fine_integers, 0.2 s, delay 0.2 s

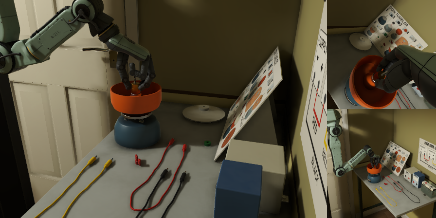R 487 87 189, -1 0 -100, 90 44 -1, 20, tips 19 35 148, 30 74 150, 8 74 149, -13 49 73. Base. Camera 900 -730 485, -34 86 -38, 93 36 -1
48726,8682,18880,-16499,-26591,135,2004,1854,3488,14846,3049,7440,14992,813,7363,14944,-1332,4866,7285,0,0,0

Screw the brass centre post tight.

48731,8794,18988,-23132,-21236,123,525,2102,4402,14646,2961,6982,14843,800,6895,14763,-1335,5026,6840,3,-1,3
